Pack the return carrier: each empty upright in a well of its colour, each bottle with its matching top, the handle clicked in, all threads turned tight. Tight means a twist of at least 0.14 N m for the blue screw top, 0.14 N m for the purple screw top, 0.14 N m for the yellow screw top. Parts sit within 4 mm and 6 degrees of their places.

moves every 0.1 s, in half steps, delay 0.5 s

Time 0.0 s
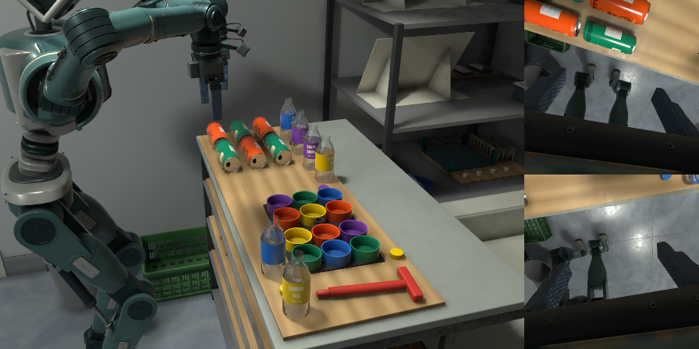C528 R469614540500600500534500406110e426554478 L466622623501600500535500406110e411579674

hold
L486502518500494500500
L463506549500484500500
L444508577500474500500
L433510593500468500500
L429510599500464500500
L427512599501464502500
L425512600501466502500
L425512600499466503500e399514565
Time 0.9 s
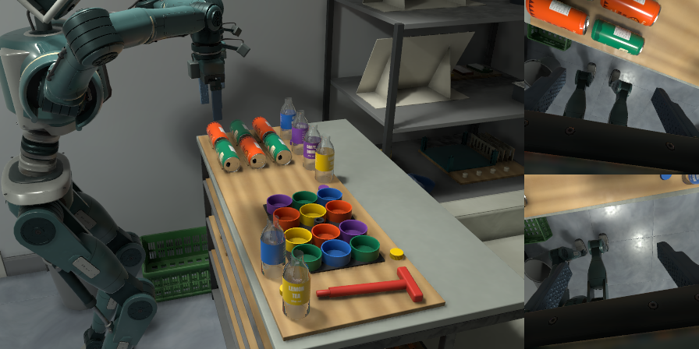C528 R469614540500600500534500406110e426554478 L461622630501600500542500409110e408579679

L427510599499466503500e395514556
L427510599501466502500e393514546
L427512599501466502500
L427510599500466500500
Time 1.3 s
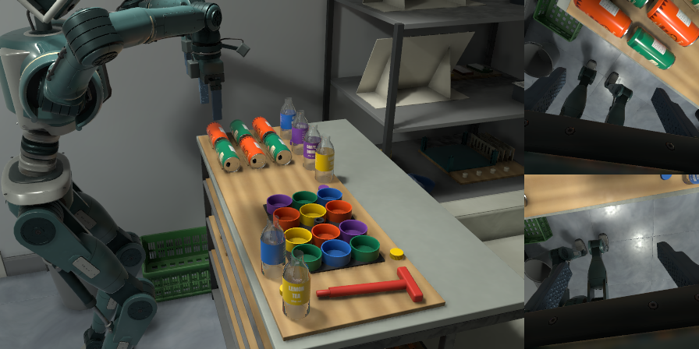C528 R469614540500600501534500406110e426554478 L446625650501600500563499422110e392582697

L427512599500466500500
L428512597503466501500
L428512597501466502500
L428510597501466502500
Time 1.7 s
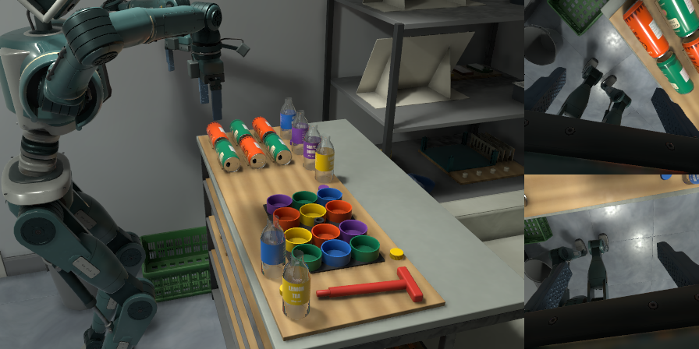C528 R469614540500600501534500406110e426554478 L431627671501600500580499440110e370585709

L435510587500468500500
L448508572501474502500
L467504547501484502500
hold
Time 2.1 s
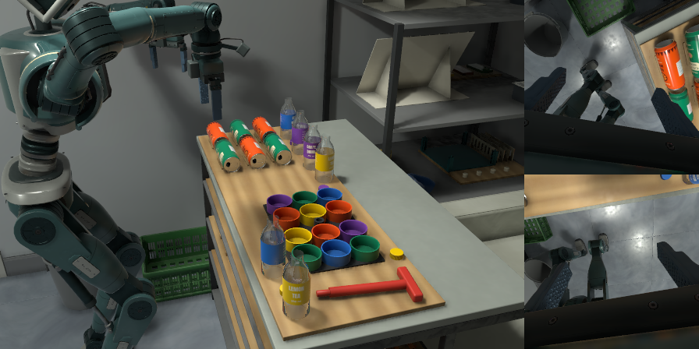C528 R469614540500600501534500406110e426554478 L415630691501600500592499462110e348590713

L497500503
hold
hold
hold
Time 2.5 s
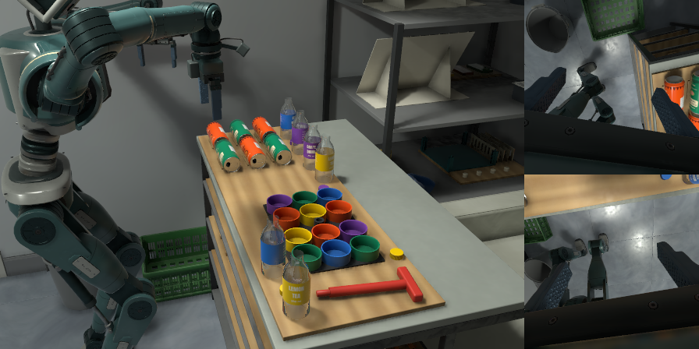C528 R469614540500600500534500406110e426554478 L403632708500600500598500482110e331595712

R501500497502504499500
R503500492504510500500
R503498486509516501500
R505498481511522500500e482514477
R507500478513528501500e476516473
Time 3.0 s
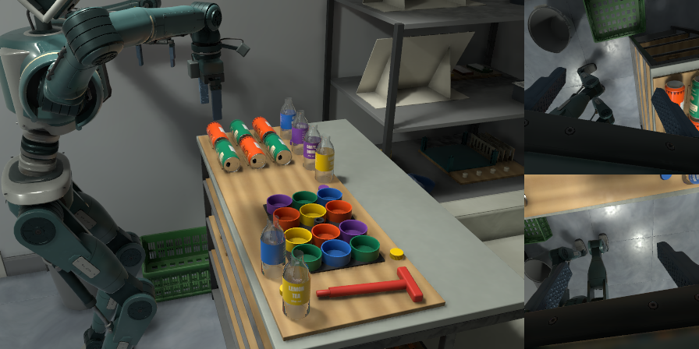C528 R469614540500600500534500406110e426554478 L402632710500600500599500483110e329595712

R506502476516534502500e475522469
R508502476521538505500e473532463
R508504476526542505500e471540460
R507508478529546508500e473550459
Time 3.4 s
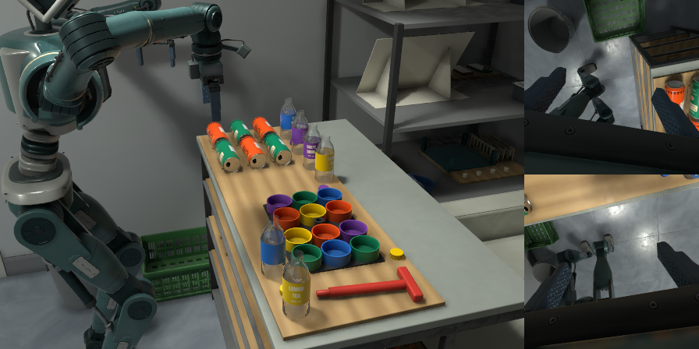C528 R470614538500600505526505404110e425556476 L402632710500600500599500483110e329595712

R507512484530548512500e476558460
R508516493534548515500e482568464
R506518504536546520500e486570469
R506520515539544523500e492578475
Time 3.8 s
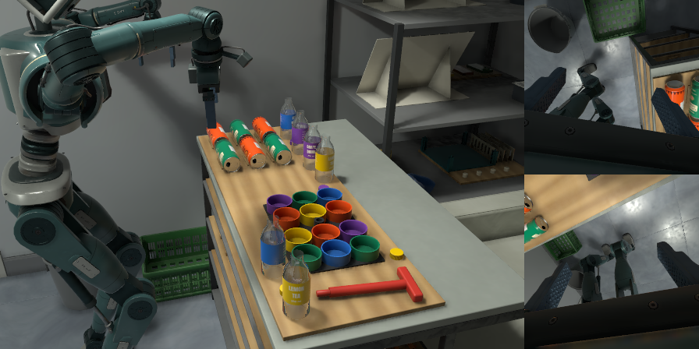C528 R471614533501598518501518402110e420561469 L402632709500600500599500483110e329595712

R505520528541540527500e502586482
R505518545540536532500e511588489
R504516561540530536500
R503512574539526539500e535586512
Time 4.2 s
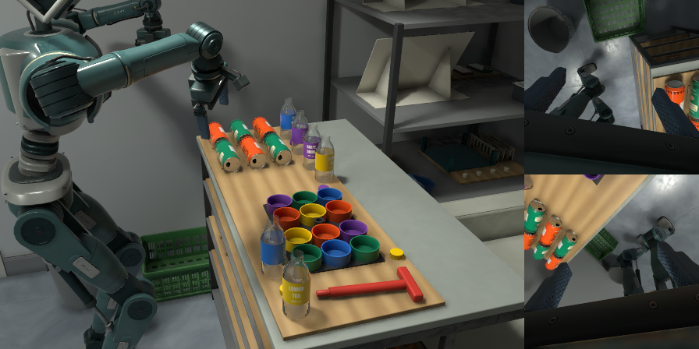C528 R473616530502592540466538414110e415573461 L402632709500600500599500483110e329595712

R504508587535520540500e543576522
R505504595530516538500e552568534
R511506601523512538500e559558541
R517510603518510536500e565546552
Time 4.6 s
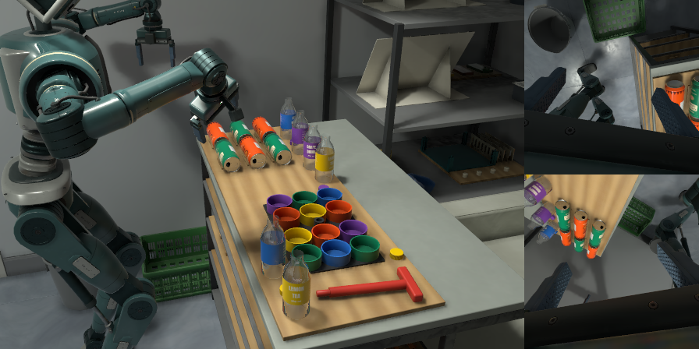C528 R474620537499576564435549442110e415590457 L402631709500600500599500483110e329595712

R517510605512508530500e564532554
R512512607506506528500e564522559
R505510607501504525500e563508561
R498508604497502520500e562494566
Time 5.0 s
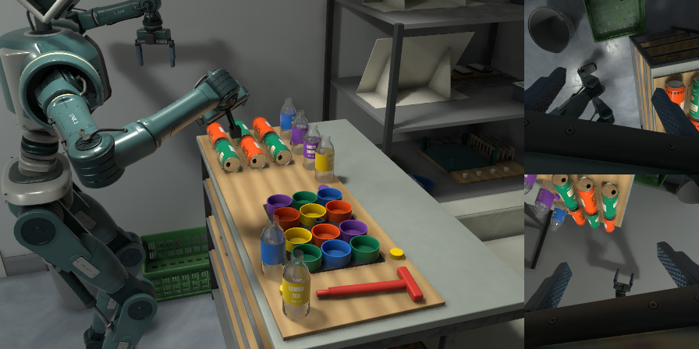C528 R475622556491557582415539463110e424607461 L402632709500600500599500483110e329595712

R494508599494502517500e558484567
R491508594491502514500e551480564
R488508586489502511500e546472562
R487510576488502507500e540464559
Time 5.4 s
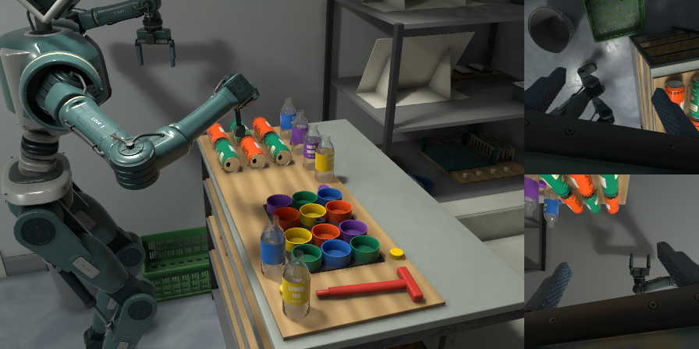C528 R477625578483548586407521470110e438615473 L402632709500600500599500483110e329595712

R489510565487502505500e534462555
R489508556486502503500e525468548
R492508546487502501500e521468543
R493508537489502500500e516470537
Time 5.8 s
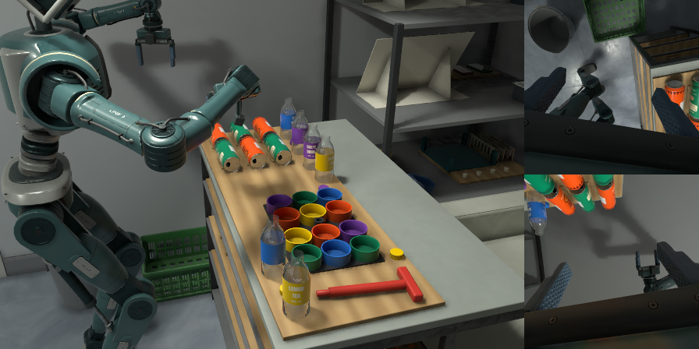C528 R476626599477549584405508470110e450612487 L402631709500600500599500483110e329595712

R494510528491502499500e512478530 L500502500
R498504522493502498500e508478520 Le500498500
R499504513e505486513
R498502507497502499500e503492507
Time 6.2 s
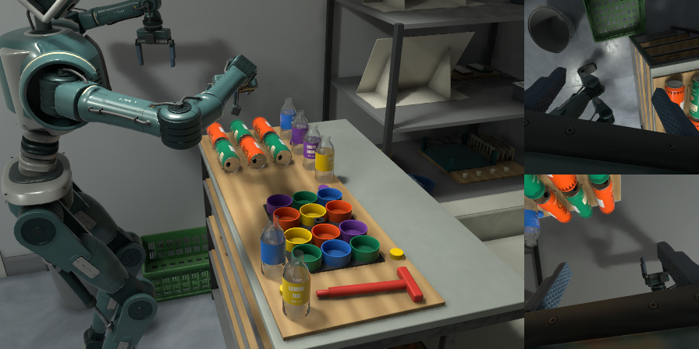C528 R473628612476556579405501470110e457605499 L402631710500600500599500483110e329595712

hold
R500500500
hold
hold
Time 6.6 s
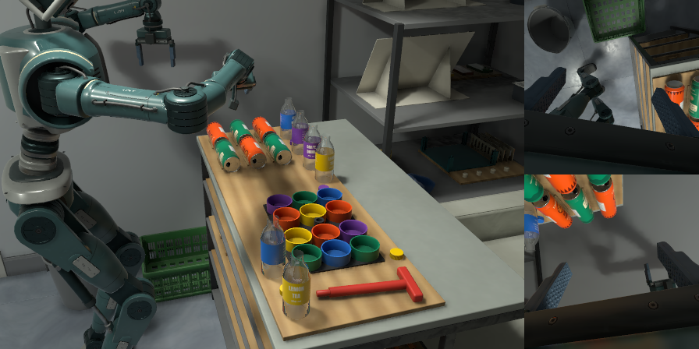C528 R472630618477561576404500471110e460600505 L402632709500600500599500483110e329594712

R500540500500500500460
R498584501
R499616503501500502500
R501624502
R501630502
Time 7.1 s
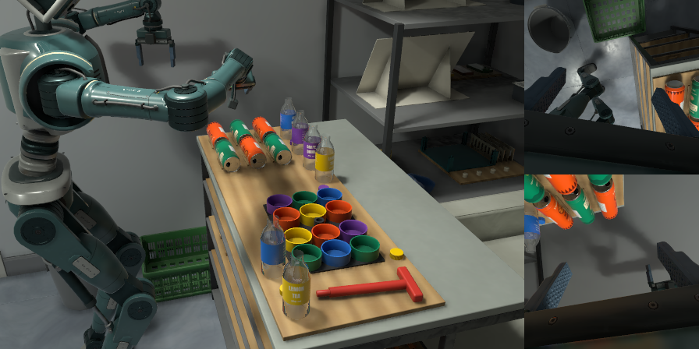C528 R472630619478562576404500472110e460599506 L402632709500600500599500483110e329595712

R499624503e491562514
R499606503500500500500e491552516
R500584500e492540514
R500546500e495524508
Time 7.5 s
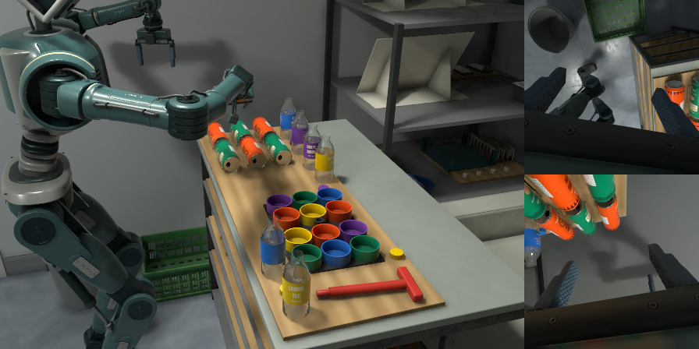C528 R472644619478562576404500472086e460606506 L402632709500600500599500483110e329595712

R502516499e499506503
hold
R500498500
R500504500
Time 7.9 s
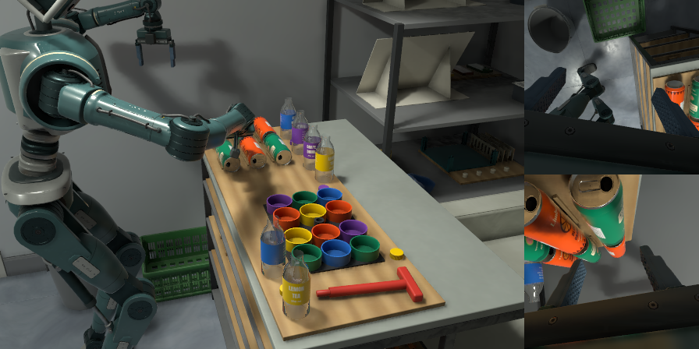C528 R472669619477561576404500472070e458619509 L402632709500600500599500483110e329595712

R501530497
R500556496500502500500
R501562497
R500550500500502500497
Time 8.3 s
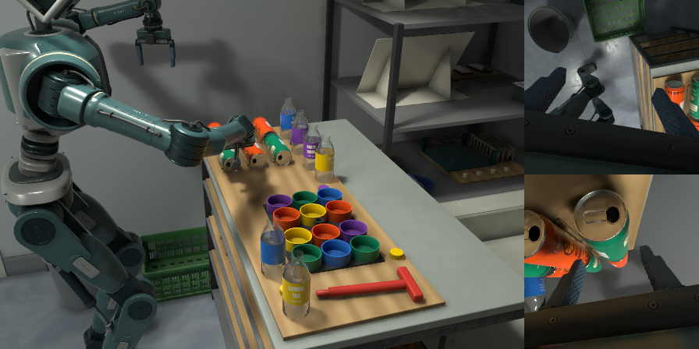C528 R472676619478562576404500472070e457622510 L402632709500600500599500483110e329595712

R500528500500500500496
R500510500500500500497
hold
R500500500500500500497
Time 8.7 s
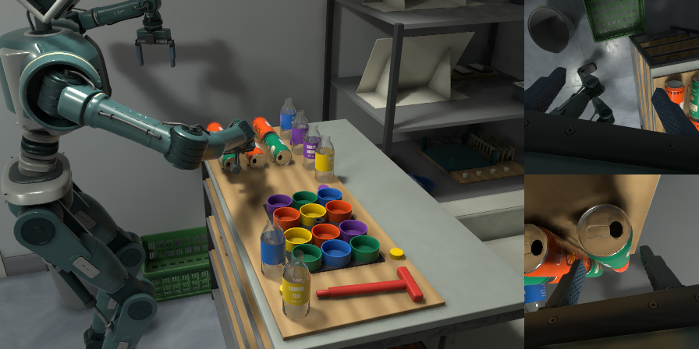C528 R472681618478562576404500472070e456625511 L402632709500600500599500483110e329595712

hold
R500500500500500500497
hold
R500500500500500500497
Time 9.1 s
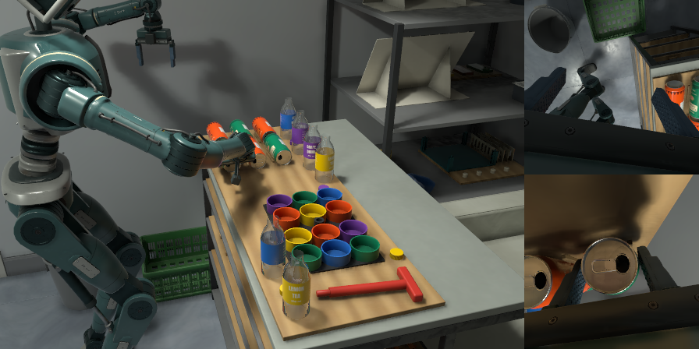C528 R472688618478562576404500472064e455629512 L402632709500600500599500483110e329595712

hold
R501494497
R507464491495500498500
R516432481486498497500
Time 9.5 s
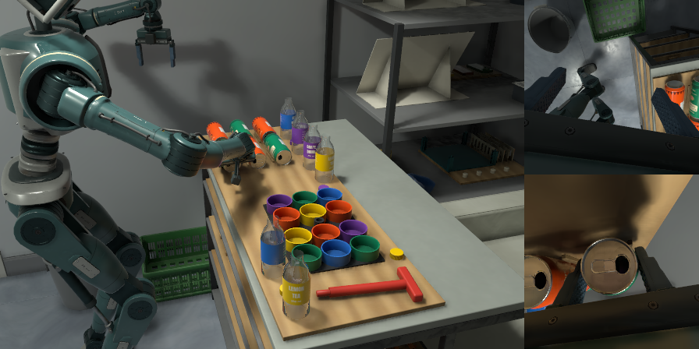C528 R472688618478562576404500472058e455629512 L402632709500600500599500483110e329595712

R534414461473496491500
R550418442461494487500
R560422429454492486500
R565424423449492484500e517400515
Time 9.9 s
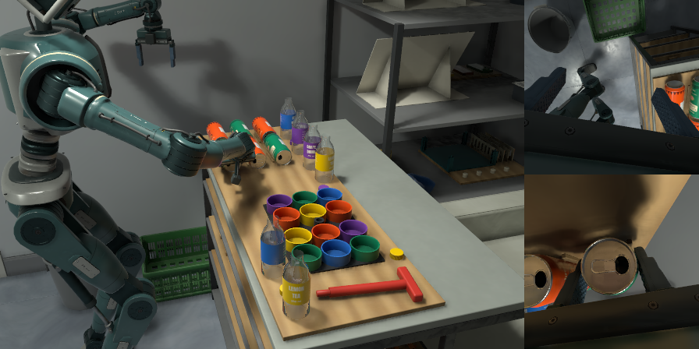C528 R472688618478562575404500473057e455629512 L402632709500600500599500483110e329595712

R568434420448492482500
R571442419445492481500
R572462416445492481500
R572476416446492478500
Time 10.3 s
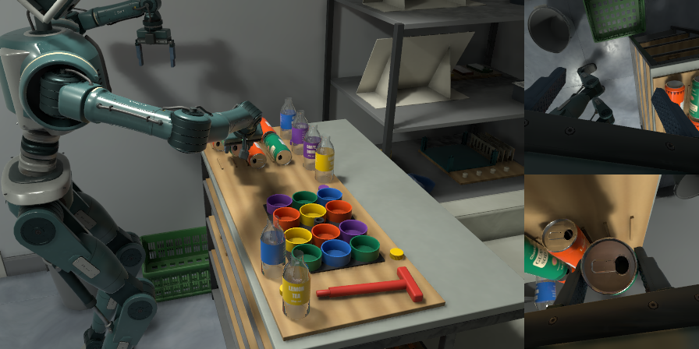C528 R480670609481578560405500469057e460613509 L402632709500600500599500483110e329595712

R572486416446492478500
R575484417446492478500
R575484417446492476500
R575484417446490476500
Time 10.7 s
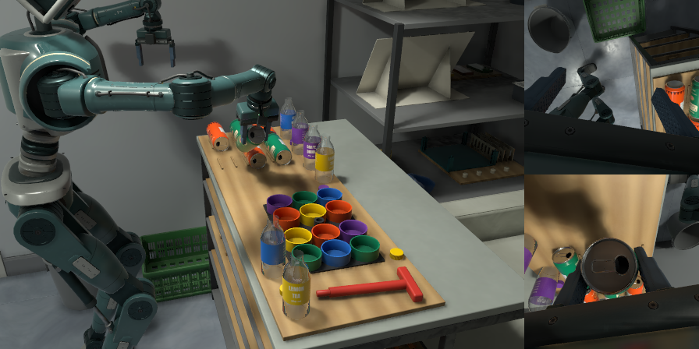C528 R494657592490596526407500464057e462595513 L402632709500600500599500483110e329595712

R573484418447490475500
R573490422449492475500
R563502435459494477500
R547512450467494483500
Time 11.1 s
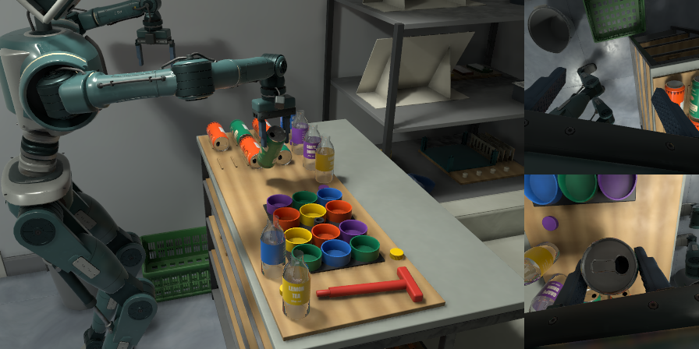C528 R510654575505599489409500459057e462587521 L402632709500600500599500483110e329595712

R526512473481496490500
R510506492
hold
hold
